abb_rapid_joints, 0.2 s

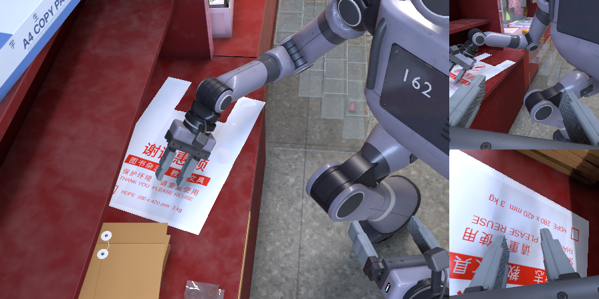R joints -2 37 3 114 33 -64 129, 478 -369 33, 69 6 -72, 66 -46 59, 41. L joints 28 31 -24 109 120 -86 108, 325 73 216, -40 -90 -17, -88 43 -22, 94. Torso joints 17. Camera 757 307 968, -34 -54 -77, -80 60 -7
T_ROB_R: MoveAbsJ [-2.4,36.8,2.6,113.8,33.3,-64.4,129.2], vmax, fine, tool0;
T_ROB_R: g_MoveTo 41.3;
T_ROB_L: MoveAbsJ [27.7,30.6,-23.6,109.4,119.7,-85.8,107.8], vmax, fine, tool0;
T_ROB_L: g_MoveTo 94.0;
Set_torso [16.6];

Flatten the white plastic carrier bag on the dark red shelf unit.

T_ROB_R: MoveAbsJ [-5.4,33.8,0.9,119.7,27.9,-66.8,132.7], vmax, fine, tool0;
T_ROB_R: g_MoveTo 41.9;
T_ROB_L: MoveAbsJ [27.8,30.5,-23.6,109.4,119.7,-85.8,107.9], vmax, fine, tool0;
